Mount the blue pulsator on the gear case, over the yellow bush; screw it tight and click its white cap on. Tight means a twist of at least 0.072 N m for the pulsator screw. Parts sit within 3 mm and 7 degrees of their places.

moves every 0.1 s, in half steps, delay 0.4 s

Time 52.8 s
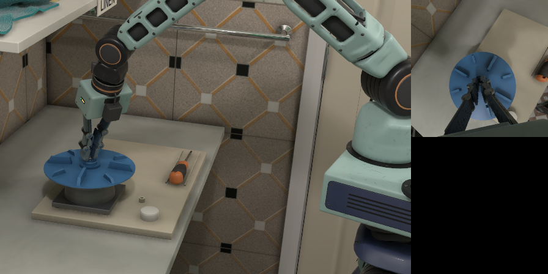C523 R447654592481593531585500552008e527540540

hold
R500502502500500498510
R500502502500500500509
hold
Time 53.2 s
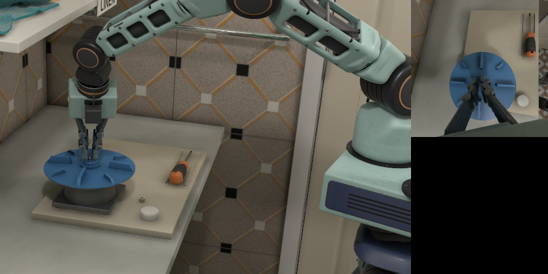C523 R447654592492593537598501519007e523548534

R502502500
R500502500500488498500
R500500500502462498500
R500500500500436500500
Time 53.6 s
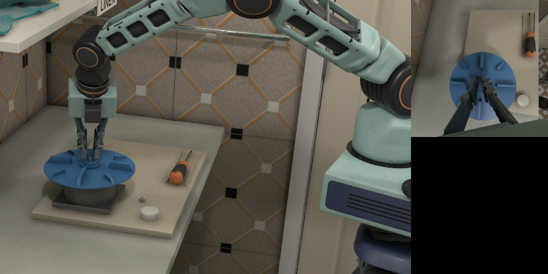C523 R447653592492593537598501519016e523548534

R500502500498410500500
R500502502500398500500
R498502502500400500500
R496502498500404498500
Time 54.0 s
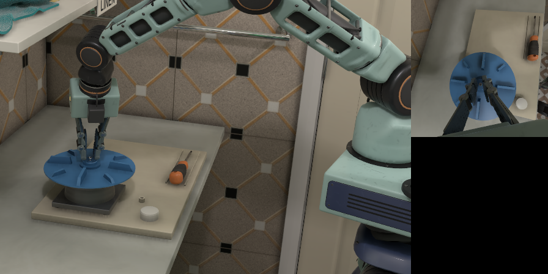C523 R447653592488593536595500531016e525545535

R496502498500406498500
R500502496500408500500
R502502498498402500500
R500502498498396498500
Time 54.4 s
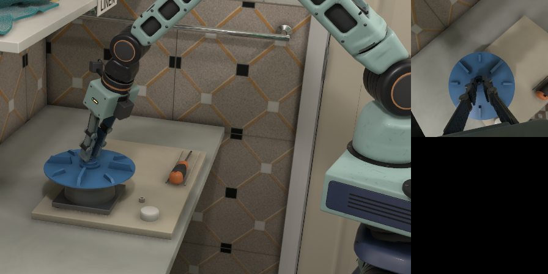C523 R448653592467592520552500585017e532532556

R500502502498402500500e510550608
R500502502498422500500
R500504500500448500483
R500502500500478500500
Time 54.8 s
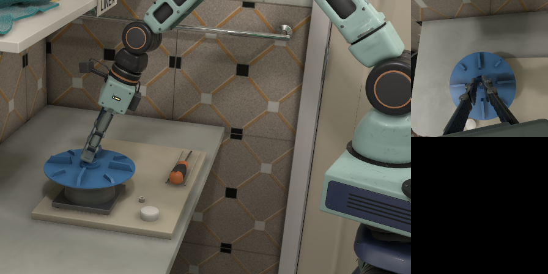C523 R447653592463593495483499599017e539531585

R500502500500494500500
hold
hold
hold
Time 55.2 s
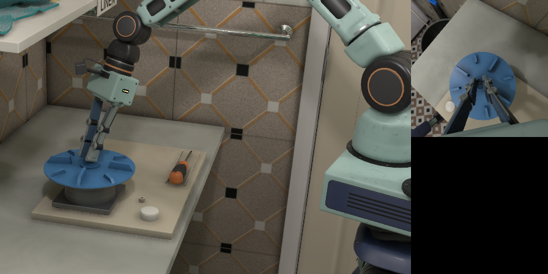C523 R447654592473593475431500573016e539540602

R500502500500516500500
R500502500500540500500
R500502500500566500500
R500502500498590498500
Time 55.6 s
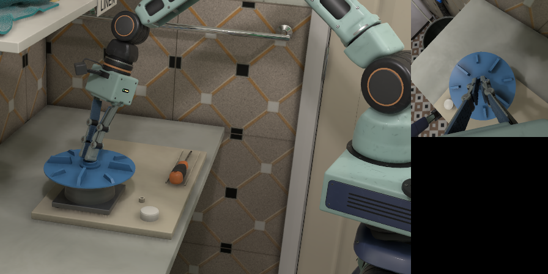C523 R447654592473593474429500571008e539541602

R500502502498598498500
R502504502498596498500
R502504502498592498500
R502504502498590498500
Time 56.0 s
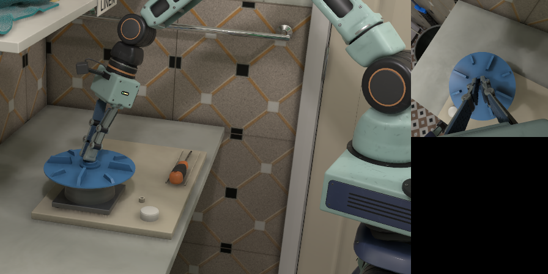C523 R447654592468593480445499584007e540536596

R500504502498592498500
R502504504498596500500
R502502504498600502500
R502502502500590502500
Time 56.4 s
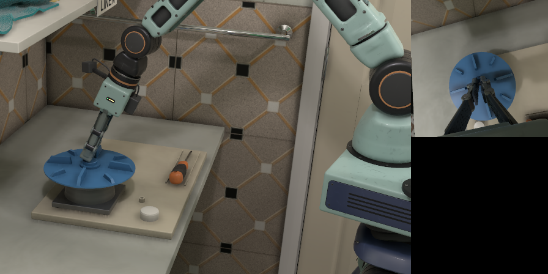C523 R447654592463592509523500597007e535529569

R502502502500576502500
R502502502500550502500
R500502502502526500510
R500502502502510500509
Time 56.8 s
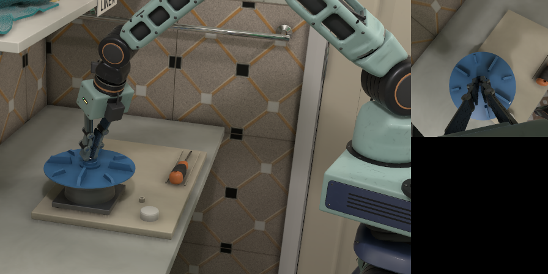C523 R447654592478593530582501558007e528539541

hold
R502502500500500500500
R500502500500496500500
R500502500500474500500
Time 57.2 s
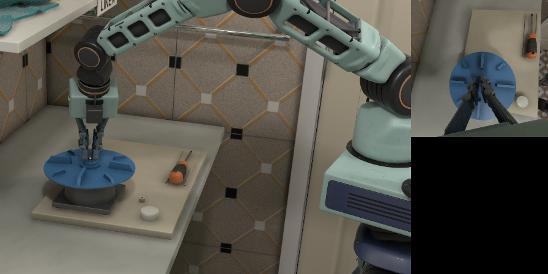C523 R447654592492593537598501521008e523548533

R500500500500448500500
R500502502500420498500
R498502502498400498500
R498502500498398498500
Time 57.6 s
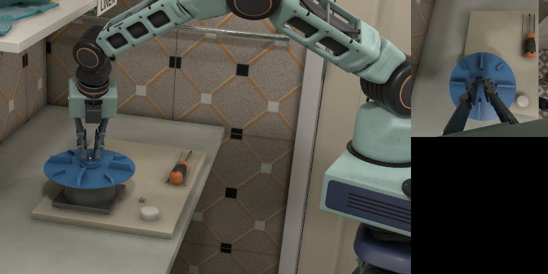C523 R447653592491592537598501520016e523548533

R500502498500404500500
R500502496500406500500
R500502498500406498500
R500502500500406498500
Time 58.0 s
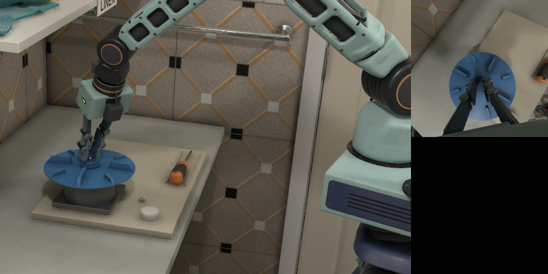C523 R447653592474593527572500569017e529536546

R500502498498400500500
R500502498498396500500
R500502502498412500500
R500504502498436500483
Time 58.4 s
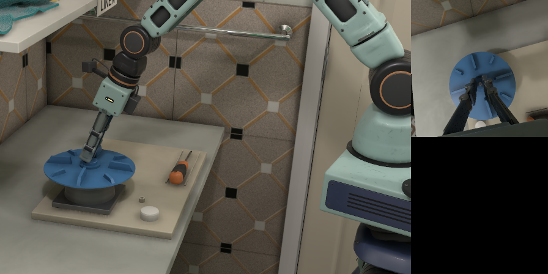C523 R447653592463593507518499598017e536530574

R500504500498466500500
R500502502
R500502500500498500500
hold
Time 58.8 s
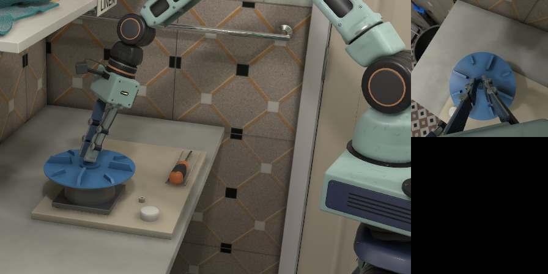C523 R447654592469593479441499581017e540538599

hold
R500502500500508500500
R500502500500532500500
R500502500500558498500
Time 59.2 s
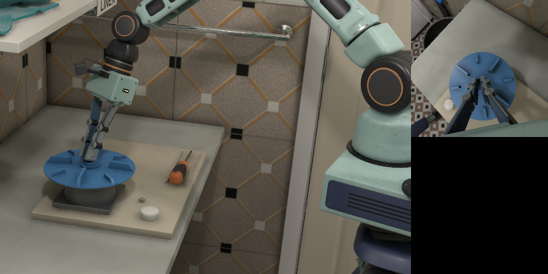C523 R447654592473593473429500571008e540542603

R500502500500584498500
R500502500500600498500
R502504502498602498500
R502504502498596498500
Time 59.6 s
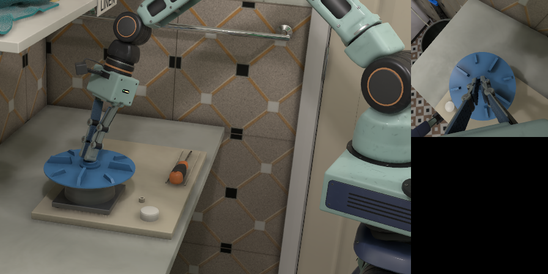C523 R447654592470592476437500578007e540539601

R502504502498592498500
R502504502498592498500
R502504504498594500500
R502502504498600502500
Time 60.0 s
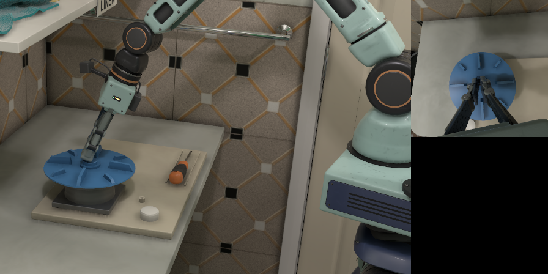C523 R447654592462592501502499600007e537530578

R502502502500602502500
R502502502500584502500
R502500502500556502500
R502500502500528502500
